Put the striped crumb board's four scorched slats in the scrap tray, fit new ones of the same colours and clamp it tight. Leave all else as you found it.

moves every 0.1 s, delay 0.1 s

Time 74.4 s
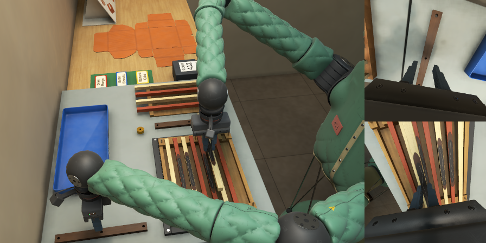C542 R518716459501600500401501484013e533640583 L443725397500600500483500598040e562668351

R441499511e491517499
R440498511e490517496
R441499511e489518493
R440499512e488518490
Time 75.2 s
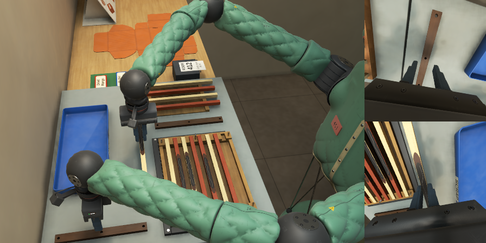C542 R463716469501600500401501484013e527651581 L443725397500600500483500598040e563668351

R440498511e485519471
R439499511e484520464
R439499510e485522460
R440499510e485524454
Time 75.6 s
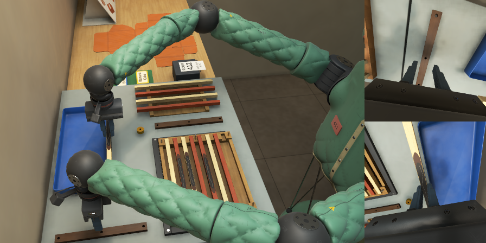C542 R436715474501600500401501484013e522657571 L443725397500600500483500598040e563668351

R440499510e486526446
R445509509
R453525508
R467539506
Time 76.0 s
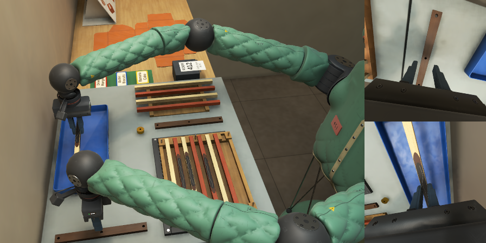C542 R411719479501600500401501484013e517665554 L443725397500600500483500598040e563668351

R485544502
R497536501
R502523501
R503511500
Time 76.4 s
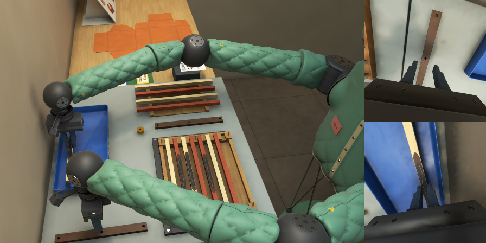C542 R404736480500600500401500484013e514677546 L443725397500600500483500598040e563668351

R502504500
hold
hold
hold
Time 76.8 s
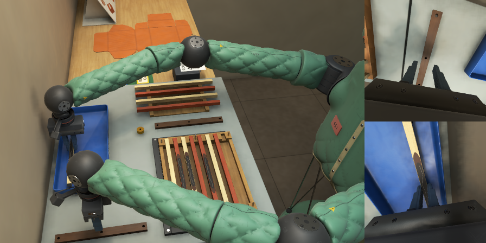C542 R404738479500600500401500483013e513678547 L443725397500600500483500598040e563668351

R502498501500500500510
R502498501500500500506
hold
hold
R502495501
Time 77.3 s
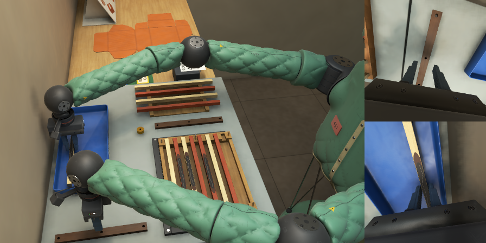C542 R404738479500600500401500483019e513678547 L443725397500600500483500598040e563668351

R502488501
R503476501
R505462500
R516458497
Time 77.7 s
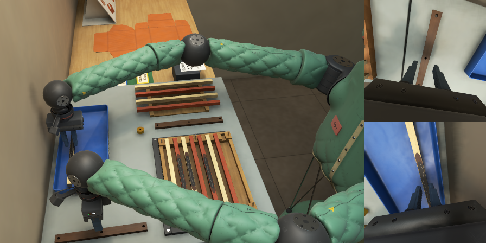C542 R404731480500600500401500483019e514676546 L443725397500600500483500598040e563668351

R535465493e506480514
R549478491
R557489488
R561497486
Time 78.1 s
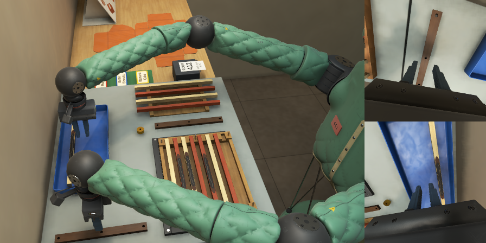C542 R420718476499600500401499483019e517664557 L444724397500600500483500598040e563668351

R562500485e506492522
R562499485e506492517
R563499485e505493513
R562499486e505495511
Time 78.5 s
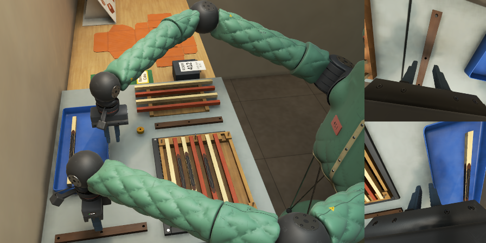C542 R447718469499600500401499483019e522656571 L443725397500600500483500598040e563668351

R562500485e504495508
R562500485e503496506
R562499485e503495503
R562499485e503495500
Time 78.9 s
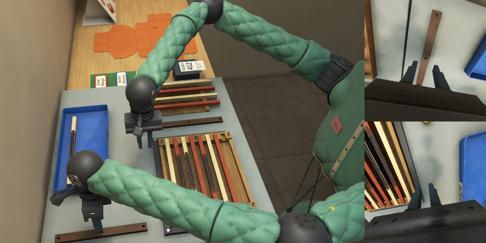C542 R477719462499600500401499483019e527650578 L443725397500600500483500598040e563668351

R563499485e502494498
R562499486e501494495
R562500485e501494493
R560503486e500496490
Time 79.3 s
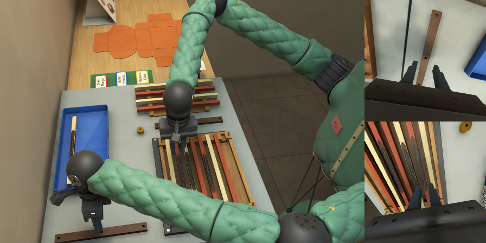C542 R504719456499600500401499484019e529644578 L443725397500600500483500598040e563668351

R553507487e498498489
R540511491e496501489
R522513495
R509510498
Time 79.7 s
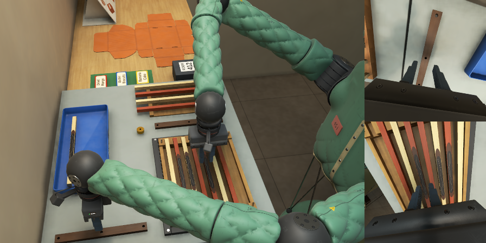C542 R521723451499600500401500483019e530642575 L444725397500600500483500598040e563668351

R503505500499500500500
R502500501
hold
hold
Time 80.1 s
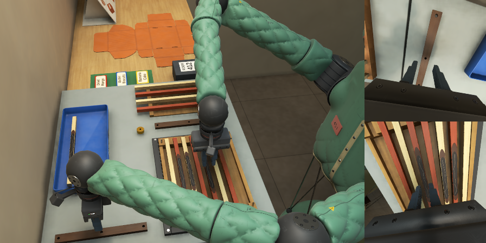C542 R521725451499600500401499484019e529643575 L443725397500600500483500598040e563668351

hold
hold
hold
R501505501
R501511501
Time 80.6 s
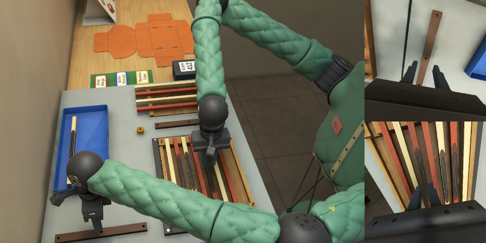C542 R521726451500600500401499483019e529643575 L443725397500600500483500598040e563668351

R501516502
R501517502500501500500
R501515501
R501510500
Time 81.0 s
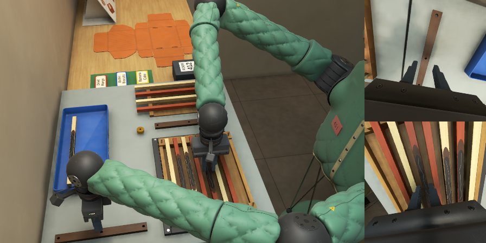C542 R521733451500600500401500484019e527647574 L443725397500600500483500598040e563668351

R501504501500500500500
R501500501
hold
hold
R501498501500500500488
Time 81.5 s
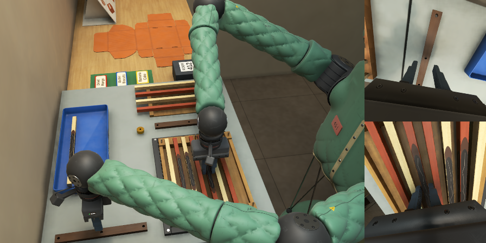C542 R521735451500600500401500484019e527648574 L443725397500600500483500598040e563668351

hold
hold
hold
hold
R501494500
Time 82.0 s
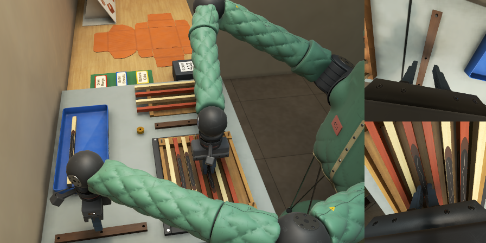C542 R522735451500600500401500484013e527647574 L443725397500600500483500598040e563668351

R500488500
R500479501e502495499
R499471502e504492501
R488463505e505493505
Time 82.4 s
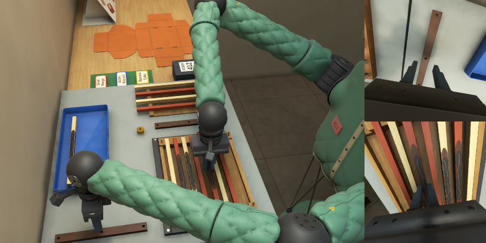C542 R521728451500600500401500484013e528645574 L443725397500600500483500598040e563668351

R473462508e503498507
R457473513e499506507
R445489516e494514505
R439497518e491519502
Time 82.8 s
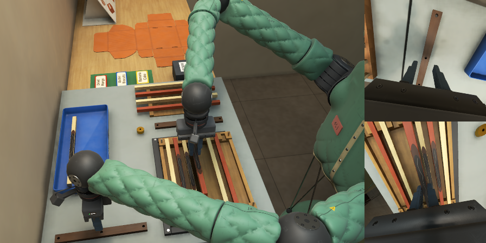C542 R503716456500600500401500484013e530643579 L443725397500600500483500598040e563668351

R440499518e491518499
R441499517e491517496
R441499517e489518492
R440499517e488518488
